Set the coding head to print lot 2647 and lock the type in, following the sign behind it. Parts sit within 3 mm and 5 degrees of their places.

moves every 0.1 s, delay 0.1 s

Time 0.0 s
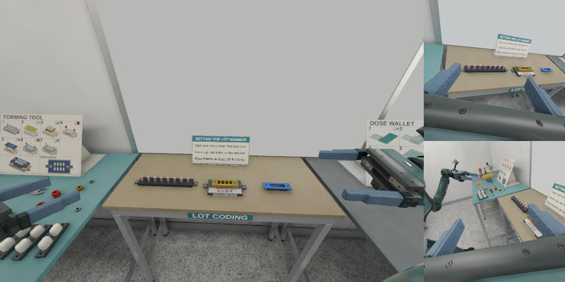C529 R563553316404514522522497598110e617592244 L417566316540527587591493460110e395604216

hold
B502498497
B506492488
B512484476
B517476465
B521470457
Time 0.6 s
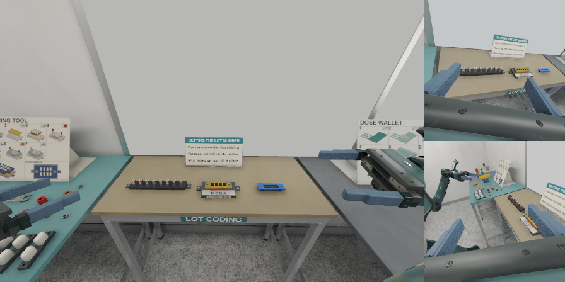C529 R563553316404514522522497597110e617592244 L417566316540527587591493460110e395604216

B524467452
B525466450
B523467453
B521471458
B517476466
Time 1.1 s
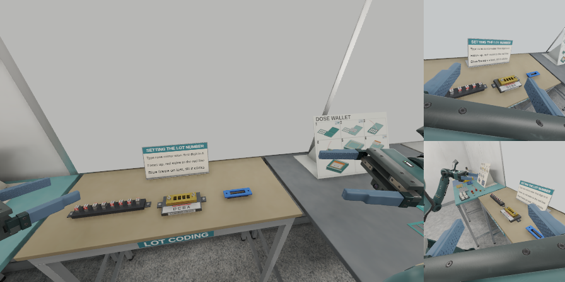C529 R563553316404514522522497597110e617592244 L417566316540527587591493460110e395604216

B512484476
B506492488
hold
hold
hold
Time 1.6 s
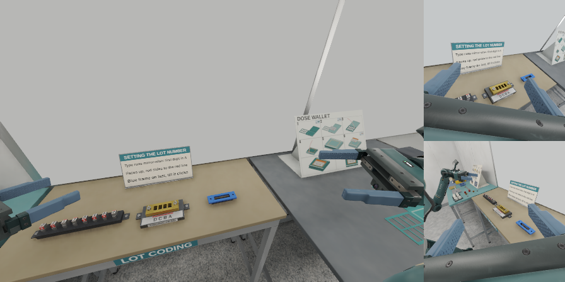C529 R563553316404514522522497598110e617592244 L417566316540527587591493460110e395604216

hold
hold
L498507504499502500489
L496515508499505501479
L495521511497510502500
L495523512496514503481
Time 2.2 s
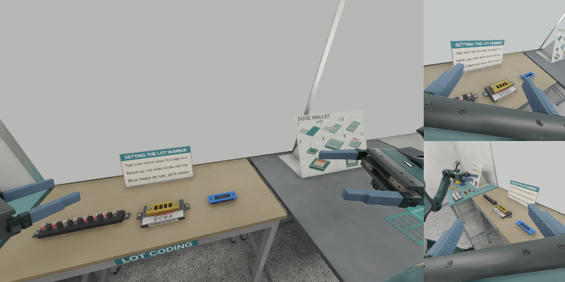C529 R563553316404514522522497598110e617592244 L416570319544529585589493456092e394604217

L495523513496517504500
L494524513496518505487
L494525513496518505500
L494526513496518505488
L494525513497518506500e494491529
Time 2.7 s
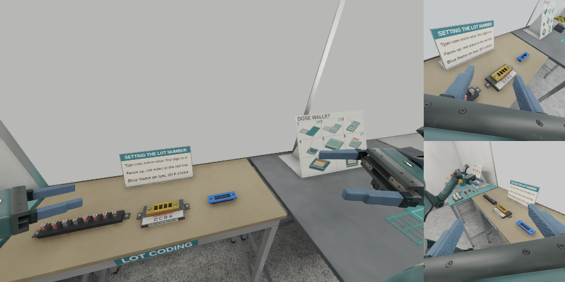C529 R563553316404514522522497598110e617592244 L413581325563537568574495433067e389600224

L494524513497518506487e496491532
L495525513497519506500e497490534
L494526513498518506487
L494525513499518506500
L494525513499518507496
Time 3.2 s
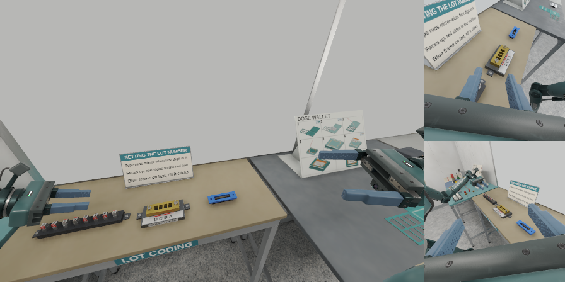C529 R563553316404514522522497597110e617592244 L410595331578547542549497413037e387595241

L494525514499517507500
L494525513499515506500
L494523512499510504500
L495519510500505502500
L497512506
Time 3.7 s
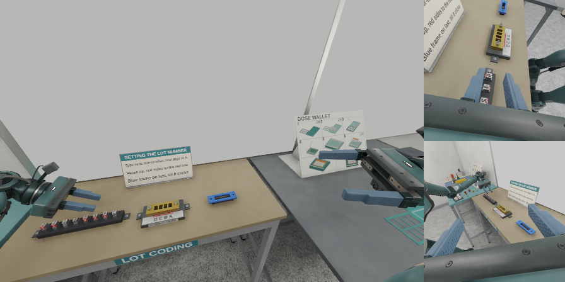C529 R563553316404514522522497598110e617592244 L407608338581556518522500402033e390587260

hold
hold
hold
L495506498
L491513496500499500497
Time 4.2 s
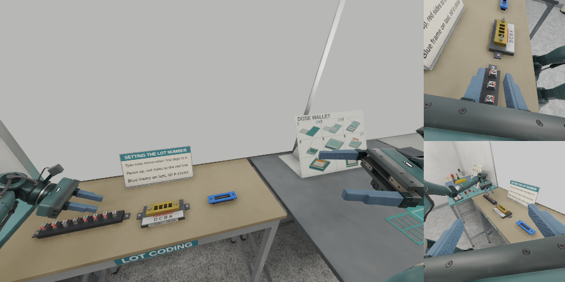C529 R563553316404514522522497598110e617592244 L406611339581556518521500402033e390587260

L489520495
L490522496500499500500
L493521498500499500500
L498516499
L500508500
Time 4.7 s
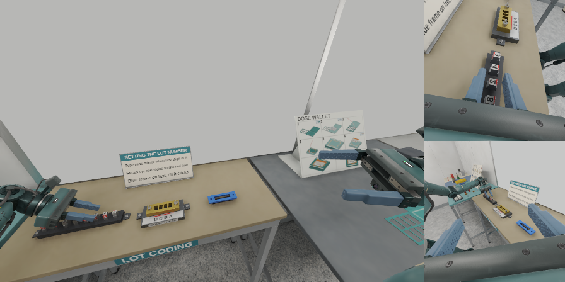C529 R563553316404514522522497598110e617592244 L402621337581556519523500403030e390588259

hold
hold
L500500500500500500470
hold
L500501500
hold
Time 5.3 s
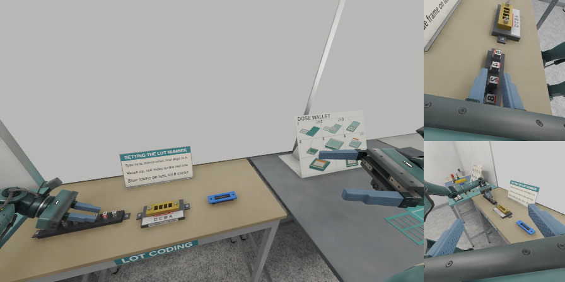C529 R563553316404514522522497598110e617592244 L402622337581556519523500403020e390588259

hold
hold
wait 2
L500494500
L500487500
L502474500
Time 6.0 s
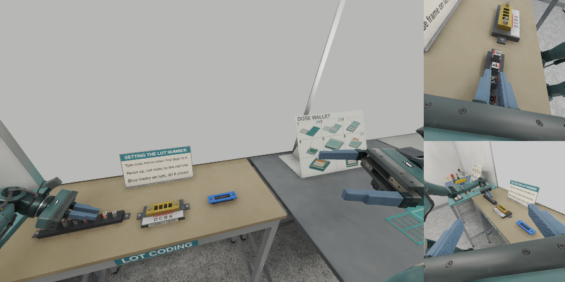C529 R563553316404514522522497598110e617592244 L402620337581556519523500403013e390588259

L507468501e498499498
L524471504501500499500
L542482508502500497500
L553492510503500497500
L557497511504500496500
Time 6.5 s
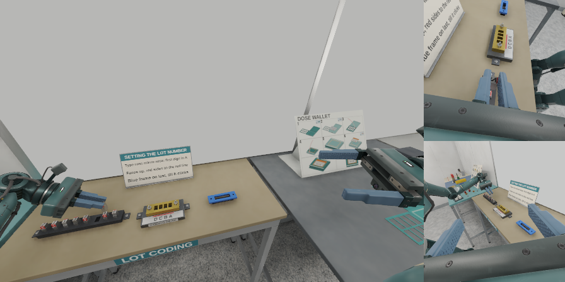C529 R563553316404514522522497598110e617592244 L414608340582554520523501403013e390590258

L557499511504499496500
L557500511504499496500e523519504
L556499512504500497500e525517506
L555499511504500497500e525514507
L552501510504500497500
